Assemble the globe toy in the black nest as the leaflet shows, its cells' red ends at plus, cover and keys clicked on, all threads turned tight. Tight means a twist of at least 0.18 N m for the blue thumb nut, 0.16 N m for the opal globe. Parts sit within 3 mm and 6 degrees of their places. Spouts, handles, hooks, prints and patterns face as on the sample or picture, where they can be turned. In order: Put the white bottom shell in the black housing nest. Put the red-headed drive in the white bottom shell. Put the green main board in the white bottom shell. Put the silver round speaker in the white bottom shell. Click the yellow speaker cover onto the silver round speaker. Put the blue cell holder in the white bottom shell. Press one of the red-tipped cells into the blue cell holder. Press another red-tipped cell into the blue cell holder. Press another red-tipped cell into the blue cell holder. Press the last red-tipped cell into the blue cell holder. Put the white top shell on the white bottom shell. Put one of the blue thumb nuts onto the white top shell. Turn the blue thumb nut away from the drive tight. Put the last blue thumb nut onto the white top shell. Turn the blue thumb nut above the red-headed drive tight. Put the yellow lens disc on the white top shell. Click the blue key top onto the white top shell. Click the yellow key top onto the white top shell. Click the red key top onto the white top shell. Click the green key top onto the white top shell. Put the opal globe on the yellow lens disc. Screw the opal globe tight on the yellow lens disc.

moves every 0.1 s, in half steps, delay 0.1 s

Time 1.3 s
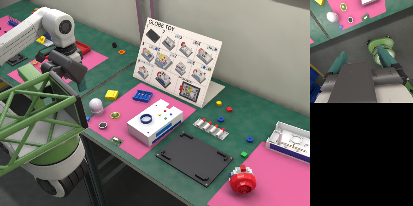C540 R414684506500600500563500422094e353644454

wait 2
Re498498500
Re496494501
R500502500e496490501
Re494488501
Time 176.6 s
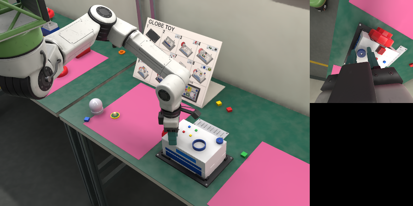C540 R497738483500600500511500599034e441638528

R500498500500478500500e500500500
R500500500500454500500
R500500500500424500500e496508501
R500500500500404500500
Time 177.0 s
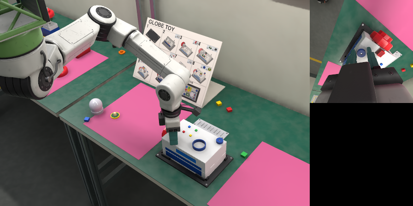C540 R497738483500600500479500598034e440639528

R500498500500394500500
R498500500500390500500e486522502
R500500498500390500500
R500500498500390500500e492520499
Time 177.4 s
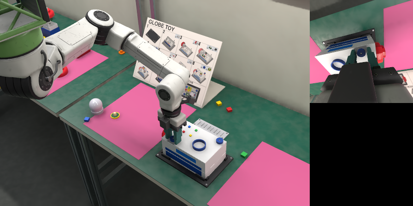C540 R497738483500600500422500563034e438642528

R500500500500390500500
R500498502500390500500
R500500500500390500500e486524500
R500500500500390500500
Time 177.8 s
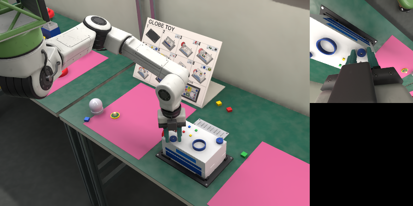C540 R497738483501600500402500479034e435648528

R500500498500390500500
R500498500500390500500e487524498
R500500500500392500500
R500500500500392500500
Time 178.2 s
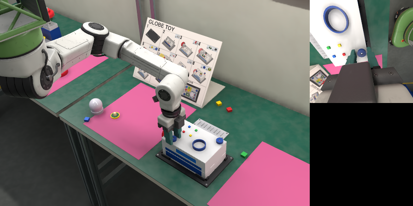C540 R497738483501600500446500416034e432654528

R498500500500390500500e485532495
R498498500500390500500
R500498500500390500500
R500500498498390500500e486536490
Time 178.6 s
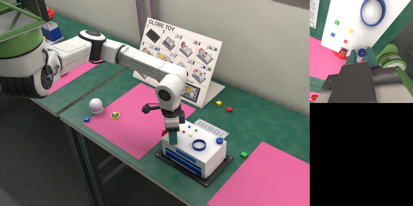C540 R497738484500600500522500402034e428661527

R500500498500390500500
R500500500500392500500
R500500500500392500500e485538486
R500500500500394500500
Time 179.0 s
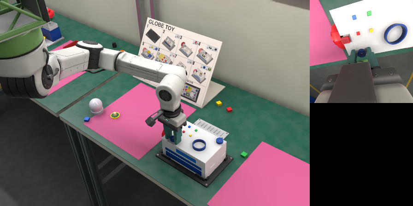C540 R497738484500600500584500446034e425669524

R500498498500416500500
R500500498500444500478
R500500500500472500500
R498500502500490500500
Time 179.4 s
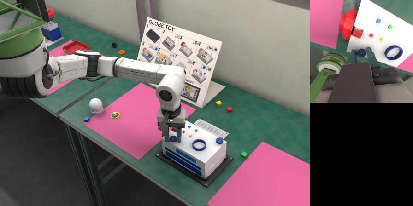C540 R497738483500600500599500487034e424674522

hold
hold
hold
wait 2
R500498500500522500500e505484507
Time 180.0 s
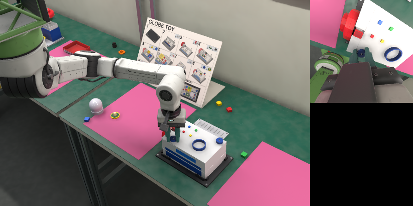C540 R497738483500600500599500489023e423675521

R500500500500548500500
R500500500500576500500
R498500500500598500500e513460516
R498500500500608500500
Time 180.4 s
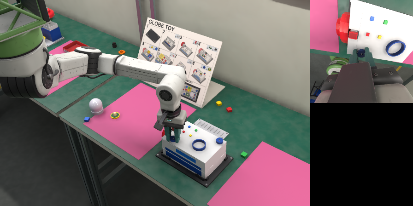C540 R497738483500600500587500452023e426669524

R498500500502610500500
R498500500502610500500e517458513
R498500500502612500500
R498500500502612500500
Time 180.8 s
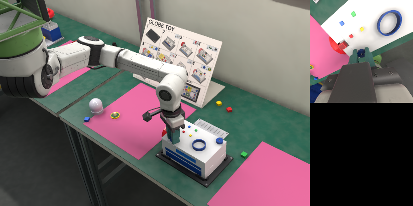C540 R497738483501600500527499404023e429661527

R498500500502610500500e518460509
R498500502502610500500
R498500502502610500500
R498500502502610500500
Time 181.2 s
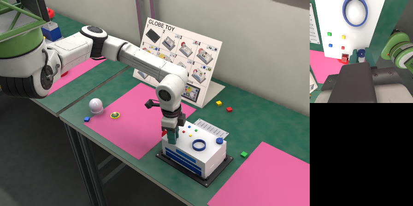C540 R497738483501600499451500413023e432654528

R498500502502610500500e517466503
R498500502502612500500
R498500502502612500500
R498500502502610500500e514470502
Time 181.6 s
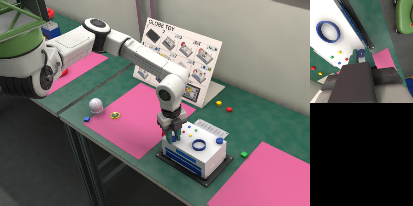C540 R497738483500600499403500474023e435648528

R500500502502610498500
R500500502502610498500
R500500502502610498500e512474500
R500500502502610498500
